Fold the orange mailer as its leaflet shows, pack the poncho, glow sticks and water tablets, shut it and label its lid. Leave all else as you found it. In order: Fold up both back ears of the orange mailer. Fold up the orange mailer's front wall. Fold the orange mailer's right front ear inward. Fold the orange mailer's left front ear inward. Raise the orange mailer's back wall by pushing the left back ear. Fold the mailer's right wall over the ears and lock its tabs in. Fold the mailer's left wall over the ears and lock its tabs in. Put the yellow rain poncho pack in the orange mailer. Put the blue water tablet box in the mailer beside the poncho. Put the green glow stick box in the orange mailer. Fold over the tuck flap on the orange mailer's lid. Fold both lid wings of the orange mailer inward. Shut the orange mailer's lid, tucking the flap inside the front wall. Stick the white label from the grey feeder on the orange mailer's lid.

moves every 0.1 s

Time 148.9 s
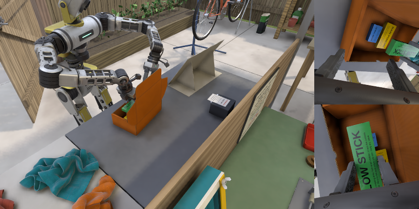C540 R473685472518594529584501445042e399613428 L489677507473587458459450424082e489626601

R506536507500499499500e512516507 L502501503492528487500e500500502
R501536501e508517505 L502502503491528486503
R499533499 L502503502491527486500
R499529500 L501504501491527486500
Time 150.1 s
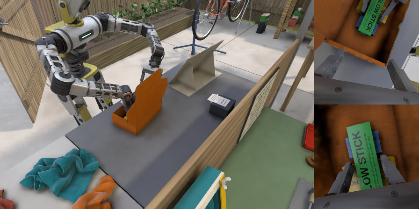C540 R474707474519594529584500446054e405624432 L490684507473587458409492541085e488631601

L500507499495516492500
hold
hold
hold
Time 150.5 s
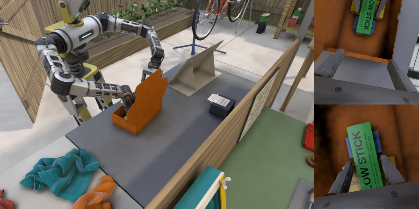C540 R474707474519594529584500446054e405624432 L490686507473587458416500554085e488633600

R500479499
R500458499 L499500501
R500449500e493473494 Le500500501
R500451500e494475496
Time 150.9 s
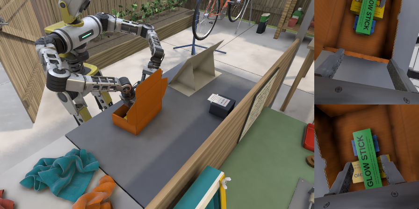C540 R474696474519594529584500446054e402617430 L490686507473587458416500554085e488633601

R501451500499500501500e496477498
R501451500498500501500e497474500
R501451500497500501500
R502451499496500501496
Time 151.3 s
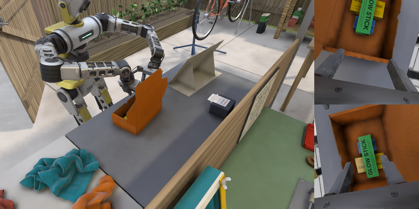C540 R474671474518595526584499446054e400606429 L490686507473587458416500554085e488633601

R503452498495500502500
R505452497495500502495
R507452494494500502500e506474510
R509453491492500502494e508473513
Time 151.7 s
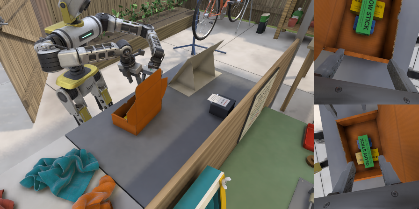C540 R476652473516597520584497446046e402595432 L490686507473587458416500554085e488633601

R514456487490500502500e512474517
R519462482488500502500e517478521
R525476477486501502500e521484524
R528491476486502501500
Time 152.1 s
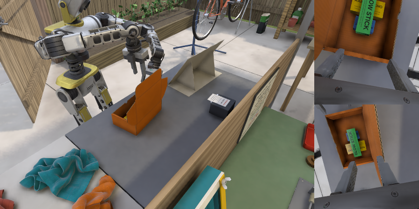C540 R484633465512599501584490447040e409586441 L490686508473587458416500554085e488633601

R519498484491501500500
hold
R500501499499500500500
hold
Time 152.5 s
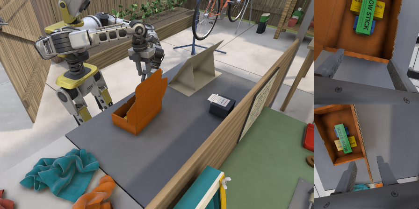C540 R489633461512599493584486447040e413585445 L490686507473587458416500554085e488633601

hold
hold
hold
R500512500500500500496 L500513500
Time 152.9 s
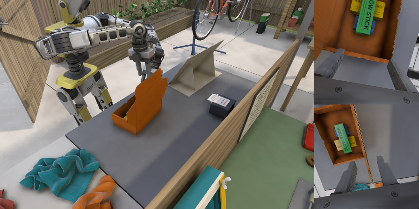C540 R489633461512599492584486447040e414585445 L490686507473587458416500554085e488633601

R500524500500500500486 L501525500
R500527500 L501526500
R500523500500500500474 L500519500
R498513501 L500511500
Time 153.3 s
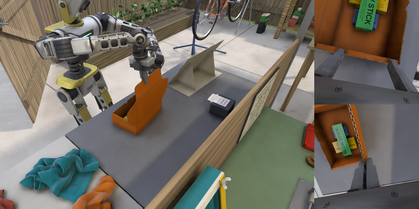C540 R489643461512599492583486447002e414590443 L490695507473586457416500554085e486637600

R497505502
hold
R500506500499500499500
R497508502493500490500e485493491
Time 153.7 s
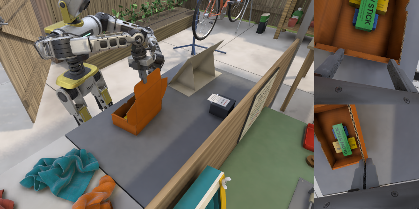C540 R488643461515598490583482447002e413590442 L490695507473586457416500554085e486638599

R493510504487500480500e476488486
R491512505485500477500
R491513505485500477500
R492514504485500477500
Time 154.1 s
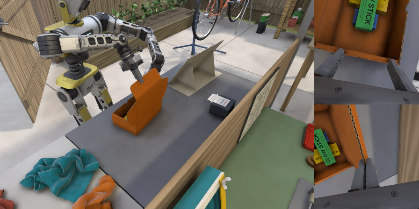C540 R484645464549582469568442456002e403585437 L490695507473586457416500554085e486638599

R492515504485500477500
R494515503485500478500
R495516502485500479500
R496516501485500478500
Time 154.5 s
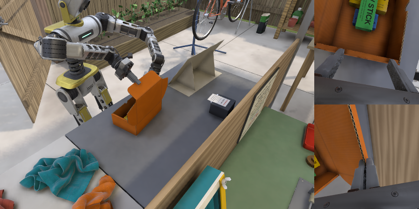C540 R481649466574548453541412474002e406588437 L490695507473586457416500554085e486638599

R496516501486500478500
R496517501486500479500
R497516501487500480518e524539511
R498513500492500488500e512532504
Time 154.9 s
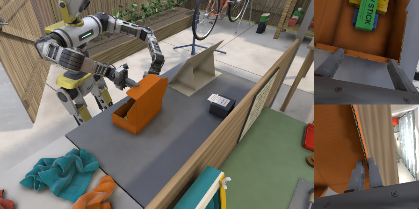C540 R479654467584513447511401493010e417602441 L490695507473586457416500554085e486638599

R499509499498501498522e501519498
R500509499502501504500e496510495
R499512499505500507500e492509492
R499514500509500514500e486505487
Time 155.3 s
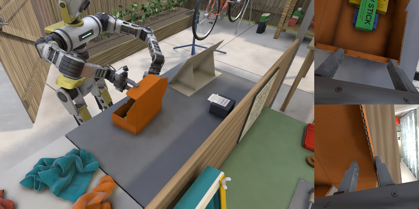C540 R479658467583518447515402490033e416609439 L490695507473586457416500554085e486638600

R498516500513500522500e482495485
R499514500515500526500e483485488
R500511499516501526500e484482490
R500509499516501526500e485485491
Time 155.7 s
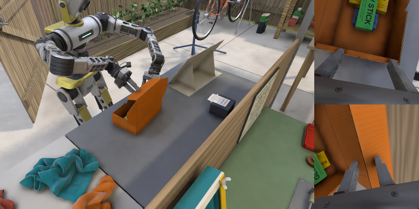C540 R478662468572552454544415472033e409604435 L490695507473586457416500554085e486638600

R499507499516500526500e488486495
R501506498516500526500
R502505497516500525500
R503504497516501525500
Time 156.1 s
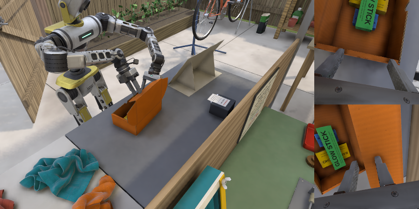C540 R479664467542586473573450454032e405599433 L490695507473586457416500554085e486638600

R503504497516501526500
R503505496516500526500
R502502497515500525497
R494485503512500520500
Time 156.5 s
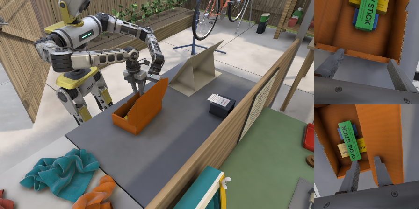C540 R479664467508600495584490446029e410601436 L490695507473586457416500554085e486638600

R486466508508500513500e502486505
R489454507504500506500e497478504
R494453501 L500503500
R494466487501500500500 L500492500
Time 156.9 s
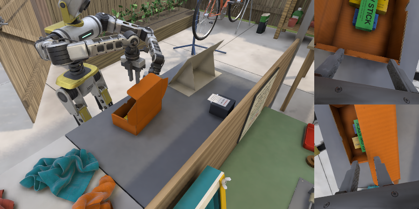C540 R475645468501600500584500446029e410594438 L490695508473586458416500554085e486638600

R491482472503500499505 L501478501501500499497
R491496461506499496500 L508465505
R494505456510499493504 L516461512501500499485e504478511
R495509455513499492500 L522463517501499499500e504477511
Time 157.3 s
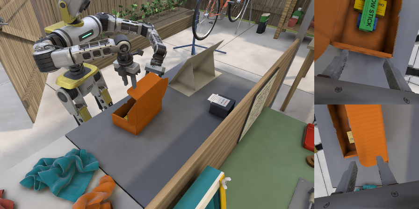C540 R472643451508599512585500447038e399596430 L495680511474587458415500553069e488631602

R494510455515500491500 L526465520501499499484
R491511456515500490500e468519484 L528466520501500499500
R490514458514501491500e472517488 L529465516502500499487
R492521463512501493500 L529465504
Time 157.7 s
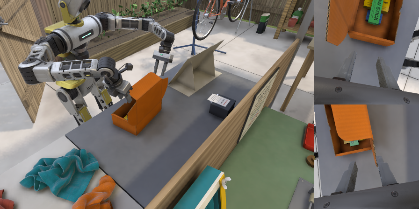C540 R468649432522592533584499446038e386605423 L507665518476588460415501553040e489623605

R495526470508501495500 L530468491501500499500
R497519483 L529476477501501499500
R499506495501500499500 L526485471
L515493480501501500500
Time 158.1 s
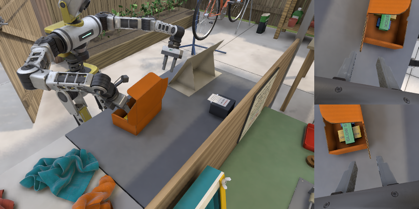C540 R466655426525589538584499446038e383610422 L519655509475589461416500554040e490617590

hold
L501501499500500499500
hold
hold
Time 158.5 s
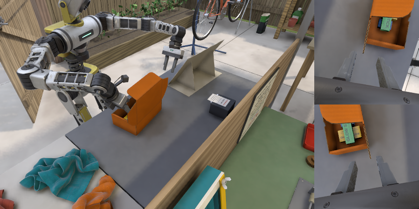C540 R466655426525589538584499446038e383610422 L519655508476589462416500554040e490616586

hold
hold
L499501500
hold
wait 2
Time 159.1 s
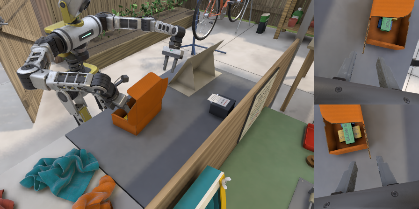C540 R466655426525589538584499446038e383610422 L519655508476589462416500554040e490616587

R504509503500500501497 L498513494500500501494
R507518506501500501494 L495526488501500502488
R508522508501500501500 L494532485502500502500
R507520508501500501496 L495528486501500502472
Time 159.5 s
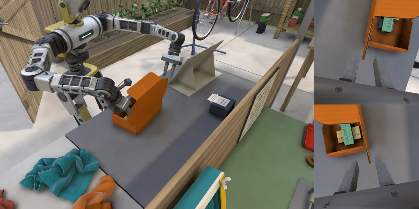C540 R469661428524589539584501446032e385612423 L517664504474589463416498554028e489621582

R507519508501500502500 L497517492
R507519507501500502472 L498507498501498500500
R505513504 L493507501502486500500e503501520
R501506502500502500500e499498500 L488507503502473500500e504501537
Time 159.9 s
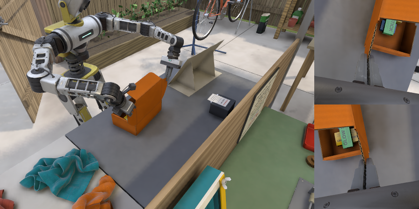C540 R471667431522589540584503446002e389615424 L516667503477589461411497546002e489622584

R496505506500514500500 L485506503501468500500e503499537
R493505509499526501500 L484506500501467500500
R491505512500532501500 L484506498502467501500
R492505514500533502500 L484506497502467501500
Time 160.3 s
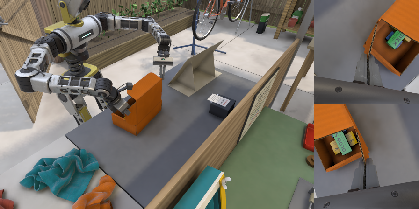C540 R469667433534589529562502421002e378613421 L510667504499590455400498499002e490620597

R494505515500533502500 L485506496502467501500
R495505516500532502500 L485506495502467501500
R496505516500532502500e497493500 L486506493502467501500
R497505517500532502500e505492501 L487506492502467501500
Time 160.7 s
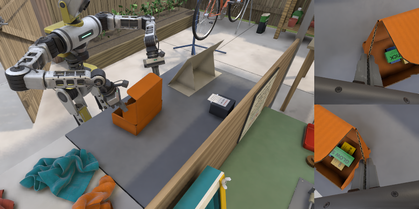C540 R466667439544589508516501401002e372610421 L504667502521590461413499451002e490617595

R499505517501532503500e514493502 L489506491502467502500
R501505517501532503500 L490507491501468501500
R503505516501532503500 L488510494498472496500
R504505516500531502500 L486514500493478491500
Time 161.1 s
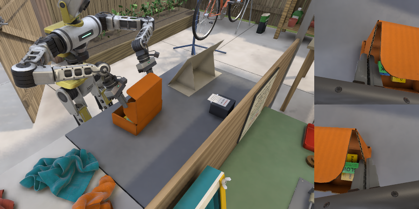C540 R466667445542590485467500406002e380608422 L498667498540588474444500417002e489616584

R501507516498527496500 L484517506490488486500e499509497
R494509516495521490500 L484521510489496483500
R488512514492512486500e507507501 L485524511489500482500
R485514511490504483500 L486526510489500482500
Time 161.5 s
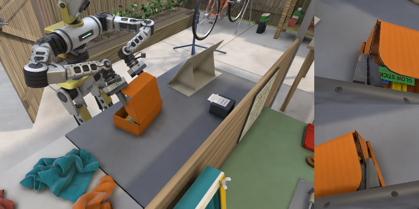C540 R464671452549580465440501420002e387610423 L491672502564568464453497412002e489621584

R484516509489501483500 L487527509489500482500
R485518508489501483500 L489527508489500483500
R487519508489501483500 L491527507490500484500
R489520508489501482500 L493526507491500484500
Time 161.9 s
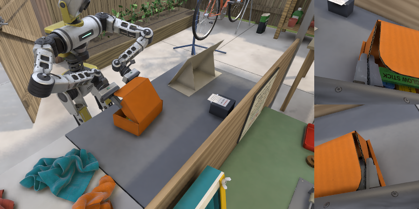C540 R458678456569554451440504420002e388622424 L486682505580538453451495413002e486635582

R491520507489500482500 L494525506492501484500e487533495
R492519506489499483500e501542511 L496523505493501485500e486535501
R493519504488498483500e492545511 L497515504496501491500e490524504
R494518503488498484516e489540512
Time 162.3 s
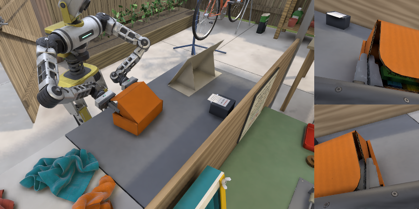C540 R454688458579526445442505419002e389640428 L484690507584513448448496415002e481648581

R497510502492498489500e491526509
R499504501496499496510e493513504
R499501500e493505500
R498500500498499500500e493503500
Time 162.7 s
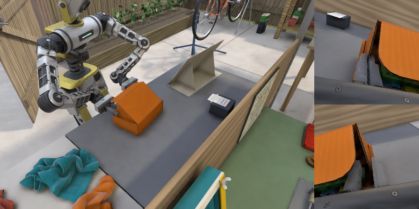C540 R453690459582514445444504417020e385647431 L484690507585514448448496414002e481648581

R496500501498499501500e492503499
R492500503498499501500e490504499
R482498509498498500500e484509501
R473497512497498501500e475511501
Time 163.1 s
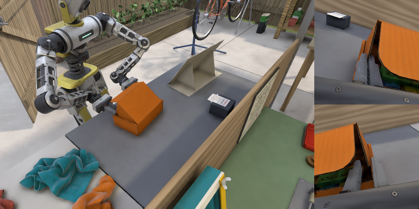C540 R449690461583513446446501416020e380650430 L484690507584513448448496415002e481648581

R471497500492494504500e465498494
R475497484487490508500
R480497475482485511500
R488495471479482514504e449455486
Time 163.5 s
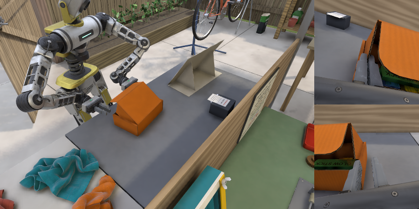C540 R438688456589513456459480411020e364641425 L484690507584513448448496415002e481648581

R498489468483483520500
R507482469489485524514
R513480478494489521500
R515481488496492517500
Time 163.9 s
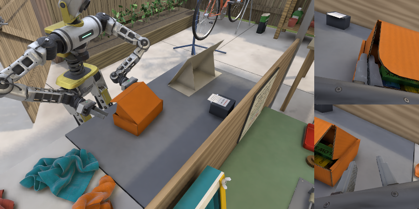C540 R439682444589535472490455411039e342621425 L484690507584513448448496415002e481648581

R517482492496493516500
R517483494497493515514
R517483498497493515500
R516484500497494515500
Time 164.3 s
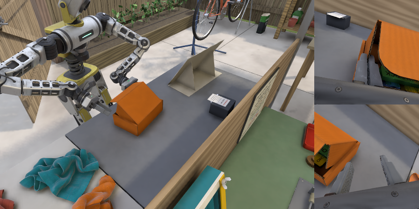C540 R446674441583551478507451413053e340618425 L484690507584513448448496415002e481648581

R516485502497493516500
R518484507498492518514
R520482514498491522500
R521481522498489525511
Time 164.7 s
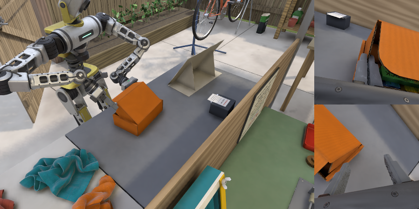C540 R455665444567573485533453418067e354615421 L484690507585513448448496415002e481648581

R520482532499486527500e566474498
R518484541500485528500
R512490549500484529500
R506498553501484528500
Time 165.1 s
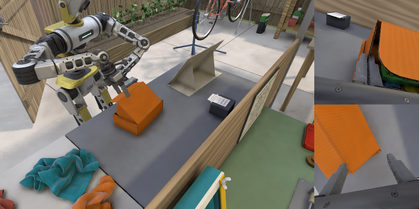C540 R463659461533594496566474430078e384604423 L484690507585513448448496415002e481648581

R500510550501484527500
R495519542500484525500
R495515525500490516500
hold
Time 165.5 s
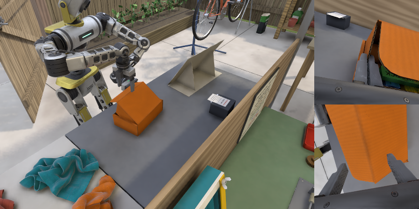C540 R462664478500600500584500446078e406603433 L484690507584513448448496415002e481648581

R499501500 L500501500500499501500
hold
hold
hold
hold
